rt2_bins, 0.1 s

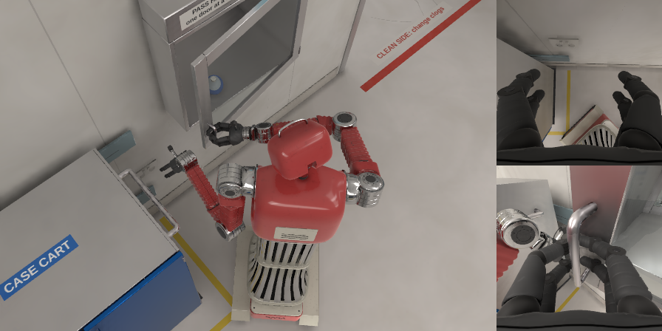R 338 360 1053, 4 97 -24, 100 -4 0, 0, tips 18 -9 145, 18 4 146, -18 8 145, -18 -6 146. L 285 529 849, 35 35 -87, 71 -71 0, 118, tips 18 67 147, 18 -67 147, -18 -67 146, -18 67 147. Camera -668 158 2797, 45 2 -89, 7 -100 1

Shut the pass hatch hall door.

0 135 138 128 128 128 123 255 128 128 128 128 128 128 128 128 128 128 128 128 128 128 128 128 128 128 17 128 128 128 128 128 128 128 128 128 128 128 128
